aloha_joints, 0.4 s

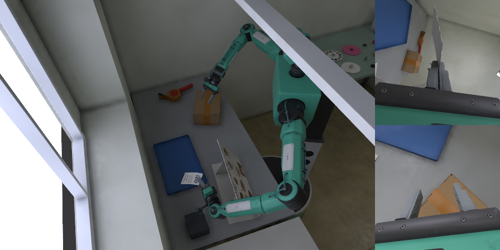R joints 89 56 -109 117 66 -35 13, 574 -167 246, 39 47 -79, 83 -55 9, 60. L joints 59 89 -95 90 18 58 -36, 516 496 285, 57 -81 -10, 12 -3 99, 0. Torso joints 762. Base. Camera 334 1258 1635, 18 -64 -75, -98 -17 -8
[1.022, 1.548, -1.652, 1.564, 0.318, 1.008, -0.623, 0.00, 1.545, 0.971, -1.910, 2.037, 1.149, -0.618, 0.230, 0.55, 0.762, 0.000, 0.000, 0.000]

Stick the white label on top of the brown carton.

[1.151, 1.406, -1.711, 1.612, 0.169, 1.032, -0.532, 0.00, 1.600, 0.977, -1.966, 2.020, 1.271, -0.658, 0.045, 0.50, 0.764, 0.000, 0.000, 0.000]
